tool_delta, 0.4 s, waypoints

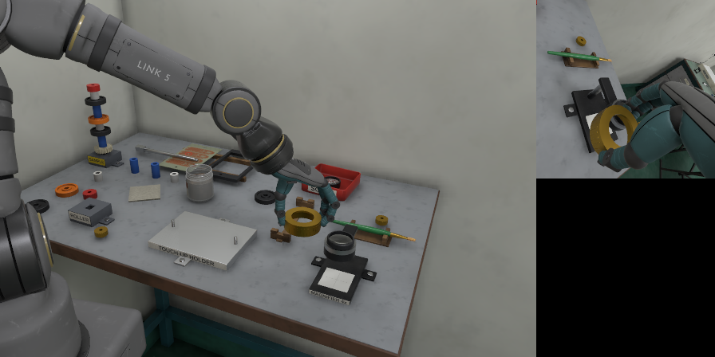R 58 375 613, -1 100 0, 99 1 14, 51, tips 12 8 105, 18 72 105, 3 71 105. Base. Camera 505, 0 45 89, 100 -1 0

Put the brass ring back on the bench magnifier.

R489544500500500443485t503537490i499476496m500486497 B500501500
